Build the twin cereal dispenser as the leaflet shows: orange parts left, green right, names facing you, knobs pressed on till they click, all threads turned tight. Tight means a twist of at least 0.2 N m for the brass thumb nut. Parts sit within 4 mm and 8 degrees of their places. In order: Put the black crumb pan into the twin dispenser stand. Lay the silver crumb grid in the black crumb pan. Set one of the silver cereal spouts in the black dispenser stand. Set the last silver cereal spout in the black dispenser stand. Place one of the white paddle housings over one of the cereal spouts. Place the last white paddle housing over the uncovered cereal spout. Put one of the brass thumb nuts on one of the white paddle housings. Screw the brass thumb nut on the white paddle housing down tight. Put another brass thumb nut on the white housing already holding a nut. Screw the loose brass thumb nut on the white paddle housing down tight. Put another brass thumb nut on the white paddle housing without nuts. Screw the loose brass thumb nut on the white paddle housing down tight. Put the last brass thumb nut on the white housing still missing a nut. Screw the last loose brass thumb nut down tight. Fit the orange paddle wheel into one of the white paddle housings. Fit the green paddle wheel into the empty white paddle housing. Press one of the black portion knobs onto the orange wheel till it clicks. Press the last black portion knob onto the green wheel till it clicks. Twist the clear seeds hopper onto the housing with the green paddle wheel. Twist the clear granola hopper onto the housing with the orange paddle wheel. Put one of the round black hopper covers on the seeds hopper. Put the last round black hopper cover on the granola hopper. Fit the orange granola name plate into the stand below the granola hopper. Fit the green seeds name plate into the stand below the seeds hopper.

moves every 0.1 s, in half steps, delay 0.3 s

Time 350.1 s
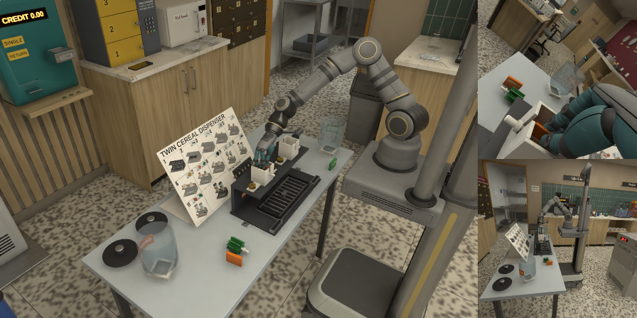C535 R519669487492597479430479432001t512531605i518543606m503546606e603586529

Rt500493500i500509499m500504500
Rt500492500i500507499
Rt500491500i500503499
R502498502t500490501m500503500
R502486504t500489501
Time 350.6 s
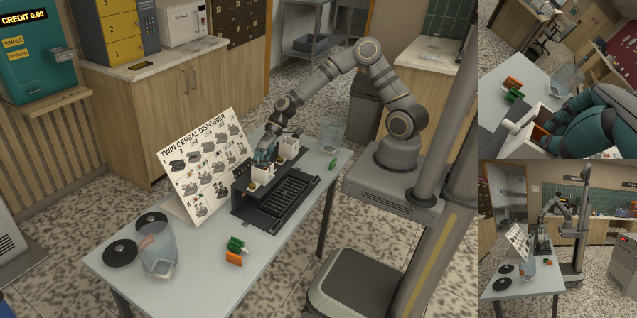C535 R519669487492597479430479432007t513530604i518550606m503550605e603585529

R502472504t500489502m500503500
R500460504t500496501i500501500m501500500
R500458502t500505500i500498500m500498500
R500470500t500512498i499496499m500496499
Rt501513497i499494498
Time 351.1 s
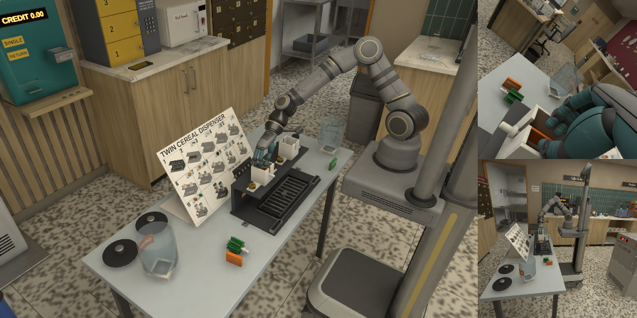C535 R519666488492598479430480432018t513521604i518552605m503553605e605583527

Rt500499501i500502501m500501501
Rt500498501i500501501m500501501
Rt499495502i501504502m500502501
R498496496t499495501i500505500m500504500
R483486465504496498500t499491501i500509500m500509500
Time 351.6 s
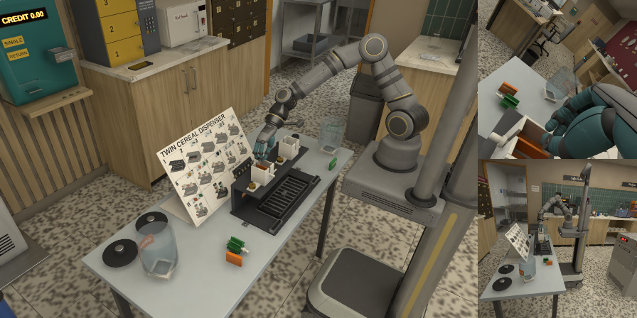C535 R519661487491597479430479432007t513530603i517549605m503550605e606582526

R468476430506494497500t500492500i500508500
R455470401510492497500
R451476396510494497500
R451496396510492497500
R453522402510492497500
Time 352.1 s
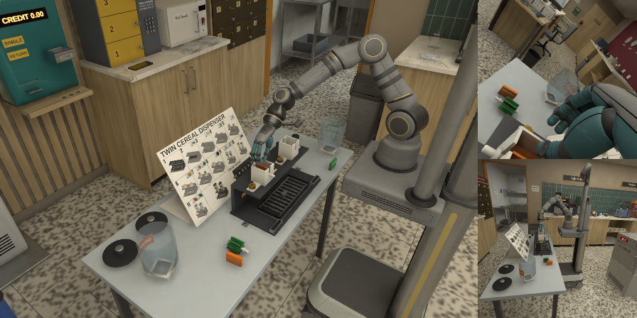C535 R515659480493598481431482429025t513521605i518558605m503558605e601581519

R458552411510492499500
R463574423510492499500
R468590434510494499500
R473598440510494497500
R473600442510494499500
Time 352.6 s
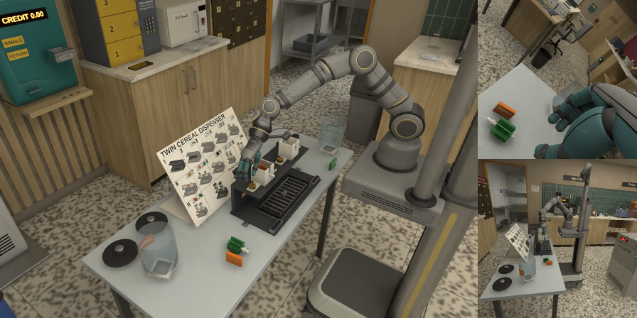C535 R504663457497599489436490424028t513519604i518560605m503559605e587589506

R473600444510492499500
R473600444510492499500
R475596448508494499500
R485566463
R493532485502498500500
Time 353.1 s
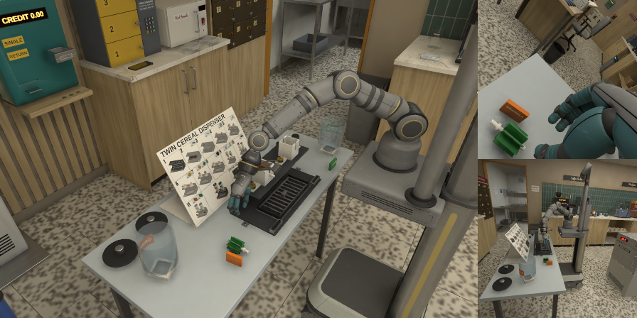C535 R498685443500600497440497420028t513519604i518560605m503560605e576606493

hold
hold
hold
hold
hold
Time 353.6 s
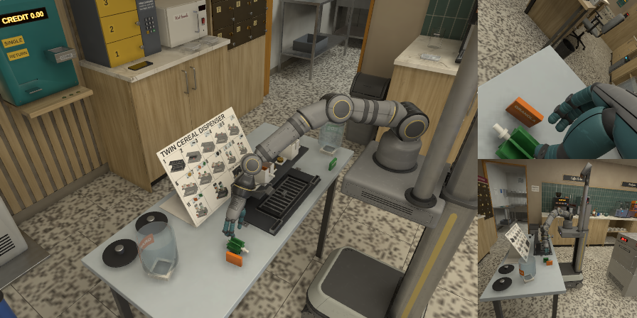C535 R495695437500600500442500418028t513519604i518560605m503560605e573615488

hold
R500498504
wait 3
R502520502
R502540502
R502550500
R500544500
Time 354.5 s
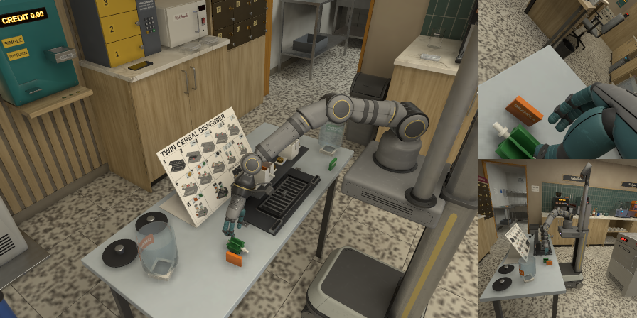C535 R495695437500600500442500418028t513519604i518560605m503560605e573616488

R502538502
R500534502
R500522502
hold
R502502502
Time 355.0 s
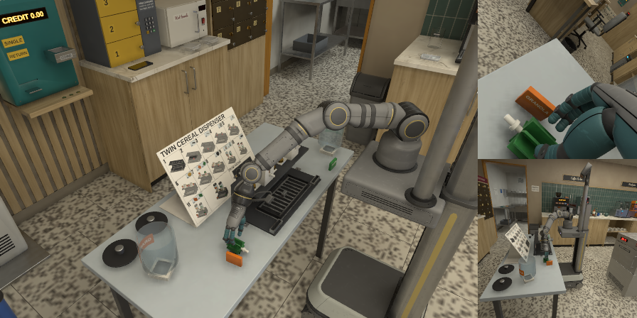C535 R495706437500600500442500418028t513519604i518560605m503560605e571623488

Rt500503500i500497500m500497500
Rt500509500i500491500m500491500
Rt500504500i500496500m500498500
Rt500506499i500496499m500498499
Rt500499500i500499500m500495500
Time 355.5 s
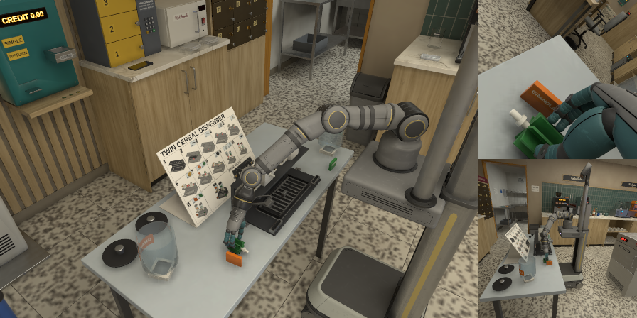C535 R495708437500600500442500418025t513521604i518558605m503558605e571624488

Ri500499500m500495500
Rt500500499m500501500
Rt500508498i500497499m500501499
Rt501513497i500493498m500499499
Rt501514496i499492497m500496498
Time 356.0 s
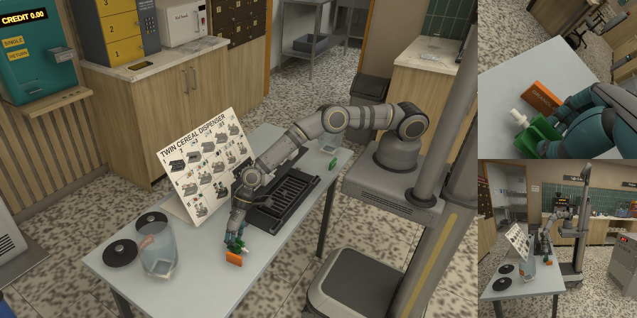C535 R495708437500600500442500418017t513523605i518554606m503552606e571624488

R500496502t501511497m500495498
R500484502t501511497i499491497m500494498
R500470502
R500450502m501496499
R502440502
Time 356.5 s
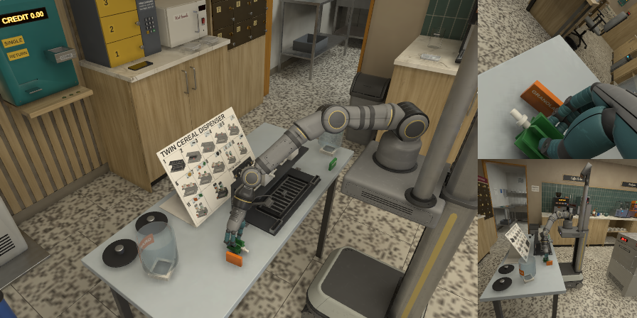C535 R495708437500600500442500418014t513527604i517553605m503553605e571624488

R500452502
hold
hold
hold
hold
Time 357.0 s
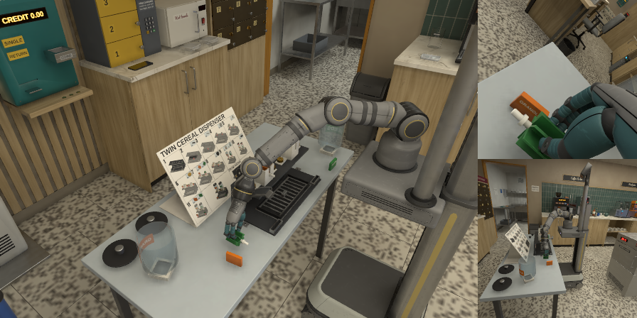C535 R495698438500600500442500418012t513528604i517552605m504552605e573617488

R516464527
R531428552498500500500
R542400573
R545398576496500500500e547398558
R545400574
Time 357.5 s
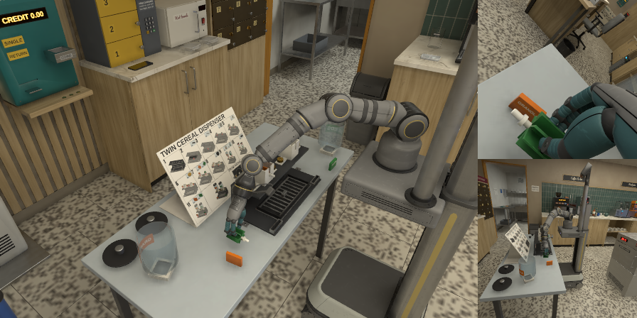C535 R497693441500600500442500418012t513528604i517552605m504552605e574610492

R545400574496500498500
R545400574
R545400576498500498500
R545400576498500498500
R545400576
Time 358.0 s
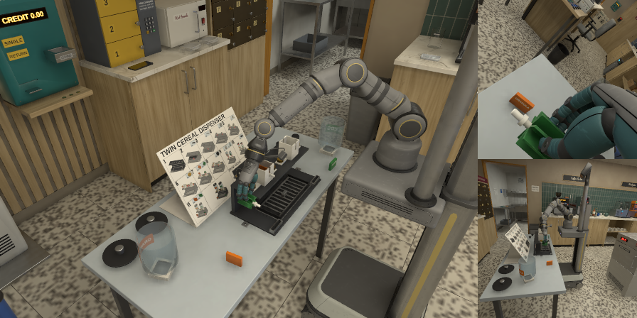C535 R507670458500600497442497419012t513528604i517552605m504552605e587589505

R547402578496500498500
R547406580
R552422590496500498500
R557442598
R563470607496500498500
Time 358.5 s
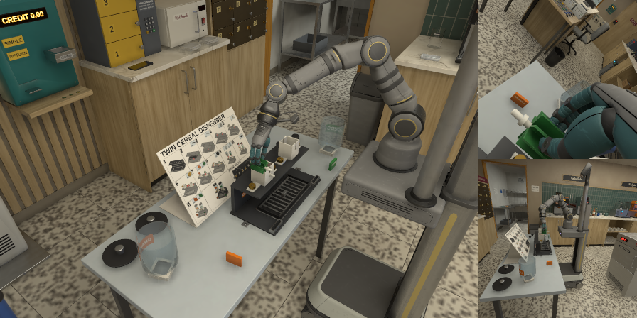C535 R517648475499600495441496419012t513528604i517552605m504552605e603576510

R566494611
R566512613496500500500
R564522613
R564526613498500498500
R564528611498500498500
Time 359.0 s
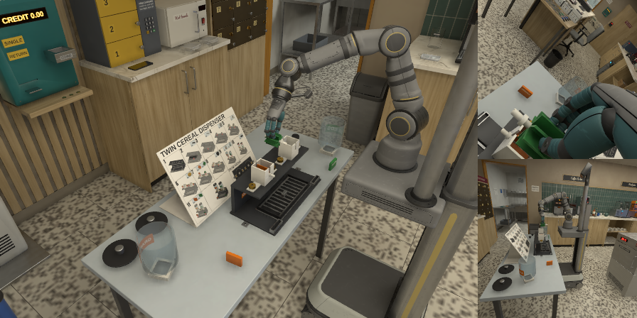C535 R531642498499600493441494419012t513528604i517552605m504552605e616571511

R561530605496500498500
R556536594
R538546567
R519554534
R507540511
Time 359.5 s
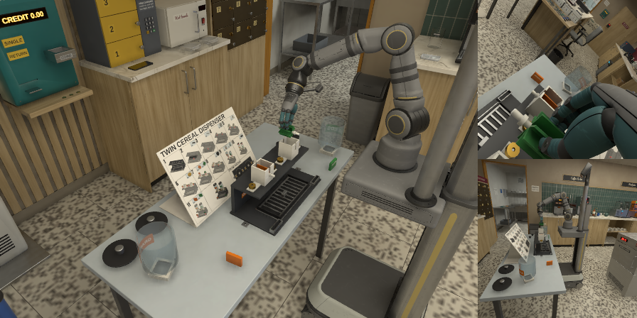C535 R545649522499600490441492420012t513528604i517552605m504552605e621571516

R502520502
hold
hold
hold
R498502502
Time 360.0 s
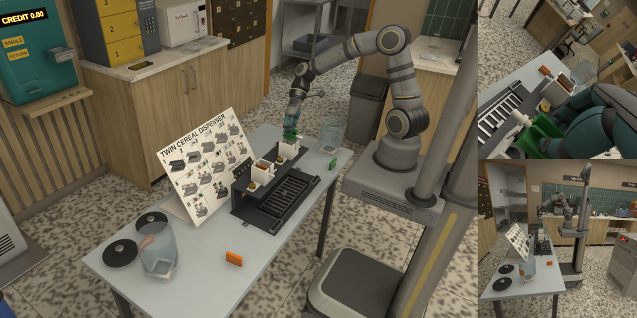C535 R548656526500600490441492419012t513528604i517552605m504552605e620573520

R496506502
R496514502
R498522502
R500530502
R500530502
R500524502
R500514502
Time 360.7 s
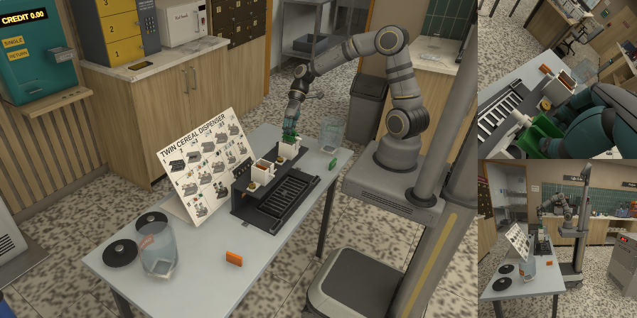C535 R547659526500600490441492419012t513528604i517552605m504552605e618574522

R500510500t500511496i501493498m499496498
R500510500
R500512500
R500514502
R500516502
